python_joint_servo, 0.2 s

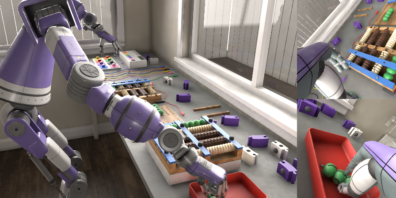R joints 37 64 -32 46 56 -17 31, 429 -703 19, 13 -12 -98, 74 -65 17, 9, tips 16 29 124, 15 63 126, 7 45 63, -11 43 55. L joints 58 107 -63 126 96 -25 -14, 350 358 196, 0 0 -100, -86 51 0, 61, tips 15 -9 124, 21 -85 125, 4 -85 125, -12 -85 122. Torso joints 466. Base. Camera 36 -1269 611, 30 87 -39, 95 -32 -1
right.servo_j([0.642, 1.125, -0.562, 0.803, 0.978, -0.303, 0.546])
right.gripper.move(0.009)
right.move_thumb(0.016, 0.029, 0.124)
right.move_index(0.015, 0.063, 0.126)
right.move_middle(0.007, 0.045, 0.063)
right.move_ring(-0.011, 0.043, 0.055)
left.servo_j([1.018, 1.868, -1.104, 2.202, 1.673, -0.435, -0.247])
left.gripper.move(0.061)
left.move_thumb(0.015, -0.009, 0.124)
left.move_index(0.021, -0.085, 0.125)
left.move_middle(0.004, -0.085, 0.125)
left.move_ring(-0.012, -0.085, 0.122)
torso.move(0.466)
base.move(0.000, 0.000, 0.000)

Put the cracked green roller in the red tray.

right.servo_j([0.639, 1.127, -0.560, 0.808, 0.973, -0.305, 0.553])
right.gripper.move(0.011)
right.move_thumb(0.016, 0.027, 0.124)
right.move_index(0.015, 0.065, 0.126)
right.move_middle(0.007, 0.045, 0.062)
left.move_ring(-0.012, -0.084, 0.122)
